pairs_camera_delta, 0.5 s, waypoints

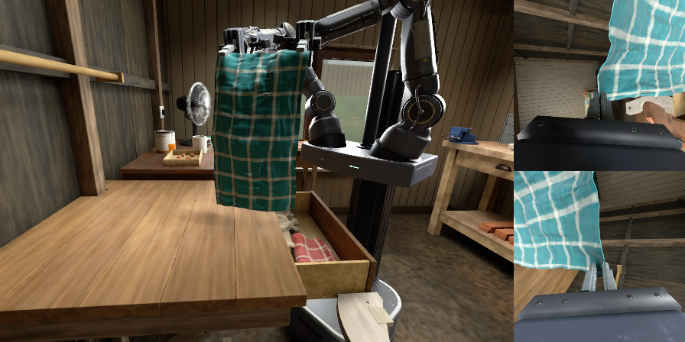R -92 -314 662, -26 60 -76, -6 -79 -61, 10. L 111 -303 608, -26 60 -76, 7 79 61, 2. Base. Camera 1156, 4 -96 -28

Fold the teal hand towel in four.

R: position x=-15 y=-3 z=+15 rotation rx=+1.0 ry=-9.2 rz=-3.1 grip=-5 | L: position x=-9 y=-12 z=+48 rotation rx=+1.5 ry=-9.2 rz=-2.9 grip=-2 | base forward=+0 left=+0 turn_left=+0.0
